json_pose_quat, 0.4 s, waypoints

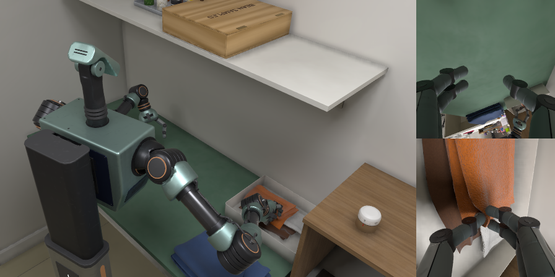R 474 -480 70, 68 -18 -71, 68 -18 71, 0, tips 0 -9 145, 12 8 146, -12 9 146. L 584 186 122, -11 -50 -86, 73 -62 27, 51, tips 0 34 145, 12 -33 147, -12 -34 147. Base. Camera -666 -780 1243, 71 39 -58, 51 -86 4
{"right": {"position": [0.474, -0.480, 0.070], "rotation": [0.302, 0.733, 0.563, 0.233], "gripper": 0.000, "thumb": [0.000, -0.009, 0.145], "index": [0.012, 0.008, 0.146], "middle": [-0.012, 0.009, 0.146]}, "left": {"position": [0.584, 0.186, 0.122], "rotation": [0.219, 0.888, 0.375, -0.152], "gripper": 0.051, "thumb": [0.000, 0.034, 0.145], "index": [0.012, -0.033, 0.147], "middle": [-0.012, -0.034, 0.147]}, "base": [0.000, 0.000, 0.000]}

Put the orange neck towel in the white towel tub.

{"right": {"position": [0.472, -0.487, 0.074], "thumb": [0.000, -0.007, 0.144], "index": [0.012, 0.006, 0.146], "middle": [-0.012, 0.008, 0.146]}}
